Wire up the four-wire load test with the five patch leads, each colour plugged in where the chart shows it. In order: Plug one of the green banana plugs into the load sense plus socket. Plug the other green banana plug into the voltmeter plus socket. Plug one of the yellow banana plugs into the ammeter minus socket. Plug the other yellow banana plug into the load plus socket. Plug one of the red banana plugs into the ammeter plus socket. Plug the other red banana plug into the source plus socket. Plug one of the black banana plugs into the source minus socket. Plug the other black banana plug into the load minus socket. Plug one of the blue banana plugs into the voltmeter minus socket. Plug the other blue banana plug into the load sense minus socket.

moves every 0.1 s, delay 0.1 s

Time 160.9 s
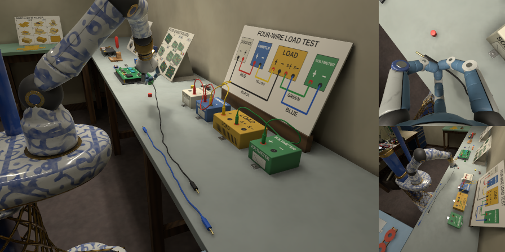C525 R457588562501586550570536438006t500485628i508495635m493495635e454502455

R532477508488482478500
R532478508488481479500e500506516
R534479508488481479500e501507516
R535483507488482479500e499507517
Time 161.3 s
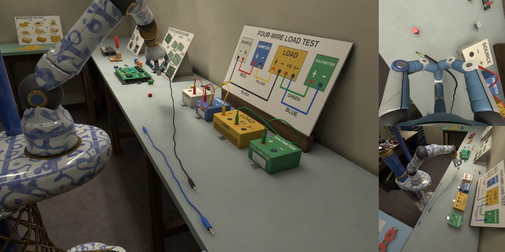C525 R471579565519591538590500456006t500485628i507495635m493495635e453503462

R535491506488482479500
R535499505488483478500
R532503504491487475500
R526504502494490472500
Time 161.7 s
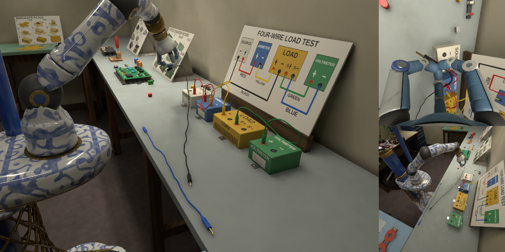C525 R486575567537588529593466484006t500485628i507495635m493495635e452506469

R519505501496493471500e487494511
R516507501497496471500e488497514
R515511502498498474500e491503518
R514515502498499478500
